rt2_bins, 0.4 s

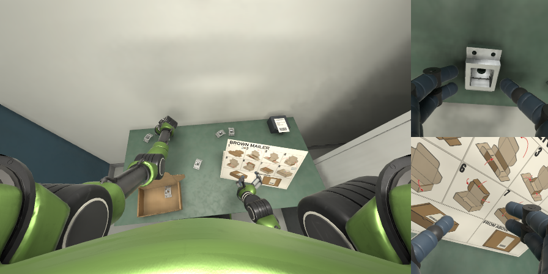R 284 -238 178, 76 -38 -54, 2 -80 60, 62, tips 0 -40 145, 12 39 146, -12 39 147. L 621 287 35, 24 2 -97, -8 100 0, 50, tips 0 33 145, 12 -33 146, -12 -33 146. Base. Head 0 62. Camera 97 0 985, 47 0 -88, 0 -100 0

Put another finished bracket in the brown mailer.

0 128 128 128 128 128 128 130 128 128 128 128 128 128 128 128 128 127 128 121 128 128 128 154 128 131 129 128 126 129 128 126 129 128 128 128 128 128
